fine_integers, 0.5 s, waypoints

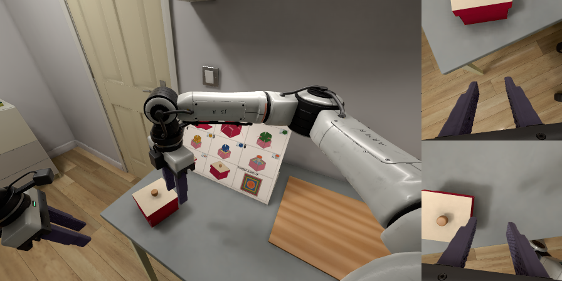R 476 -121 157, 1 0 -100, -98 -22 -1, 50. L 527 132 92, 8 -33 -94, -97 -23 0, 44. Base. Camera 147 -44 550, 72 -41 -56, -50 -87 0
47644,-12133,15745,-24437,19611,-169,4987,52741,13233,9214,22701,-18015,4005,4366,0,0,0

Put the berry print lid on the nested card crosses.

47425,-12195,15703,-24493,19670,88,4987,52755,13242,9206,22626,-17973,4090,4366,-16,-7,-4
